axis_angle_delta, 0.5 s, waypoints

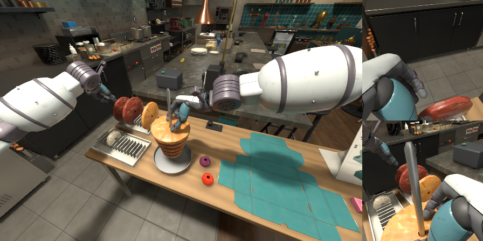R 611 89 265, -25 52 -82, 91 43 0, 28, tips 21 24 153, 22 91 155, 9 54 93. L 822 488 225, 43 -25 -87, -28 -95 14, 36, tips 21 -30 153, 29 -87 155, 6 -87 155. Base. Head 6 41. Camera 222 8 623, 75 8 -66, 10 -99 0

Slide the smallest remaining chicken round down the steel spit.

right position: 0.0 0.0 0.0; rotation: -0.78 -0.39 -0.50 0.1; gripper: 2.9; thumb: -0.1 0.0 0.0; index: -0.1 0.1 0.0; middle: 0.0 0.0 0.0
left position: 1.3 0.4 -1.9; rotation: 0.88 -0.43 0.19 8.6; gripper: 3.6; thumb: 0.0 0.0 0.0; index: 0.0 0.0 0.0; middle: 0.0 0.1 0.0
base: 0.0 0.0 0.0
head: 0.1 0.0
